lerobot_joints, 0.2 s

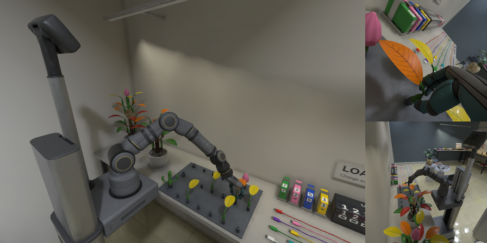R joints 21 54 -24 87 -29 23 82, 429 -395 59, 0 0 -100, 1 -100 0, 18, tips 13 24 104, 20 55 105, 5 54 105. Torso joints 581. Base. Camera -283 -624 715, 74 59 -34, 62 -78 -2
{"j1.pos": 21.2, "j2.pos": 54.1, "j3.pos": -24.4, "j4.pos": 86.8, "j5.pos": -29.0, "j6.pos": 22.8, "j7.pos": 82.0, "grip.pos": 22, "thumb_x.pos": 12.7, "thumb_y.pos": 24.0, "thumb_z.pos": 104.3, "index_x.pos": 20.4, "index_y.pos": 54.8, "index_z.pos": 105.1, "middle_x.pos": 5.1, "middle_y.pos": 54.3, "middle_z.pos": 105.5, "t1.pos": 581.0, "forward.pos": 0.0, "left.pos": 0.0, "turn_left.pos": 0.0}

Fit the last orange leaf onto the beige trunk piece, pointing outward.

{"j1.pos": 21.0, "j2.pos": 55.7, "j3.pos": -24.7, "j4.pos": 86.3, "j5.pos": -28.9, "j6.pos": 21.9, "j7.pos": 82.8, "grip.pos": 14, "thumb_x.pos": 12.8, "thumb_y.pos": 27.5, "thumb_z.pos": 104.3, "index_x.pos": 20.4, "index_y.pos": 50.8, "index_z.pos": 105.1, "middle_x.pos": 5.1, "middle_y.pos": 49.3, "middle_z.pos": 105.5, "t1.pos": 581.0, "forward.pos": 0.0, "left.pos": 0.0, "turn_left.pos": 0.0}
